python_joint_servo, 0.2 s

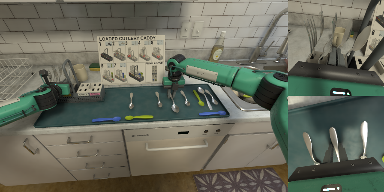R joints 87 30 -95 73 -91 83 42, 713 -194 933, 0 0 -100, 2 -100 0, 17. L joints 74 62 -88 102 1 -43 -96, 761 387 1023, 96 6 -26, 3 -100 -9, 2. Torso joints 648. Base. Head -3 41. Camera 140 -4 1446, 75 -4 -66, -6 -100 0
right.servo_j([1.518, 0.519, -1.651, 1.270, -1.586, 1.455, 0.735])
right.gripper.move(0.017)
left.servo_j([1.290, 1.087, -1.538, 1.777, 0.016, -0.746, -1.673])
left.gripper.move(0.002)
torso.move(0.648)
base.move(0.000, 0.000, 0.000)
head.move(-0.057, 0.719)

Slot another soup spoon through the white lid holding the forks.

right.gripper.move(0.013)
left.gripper.move(0.000)
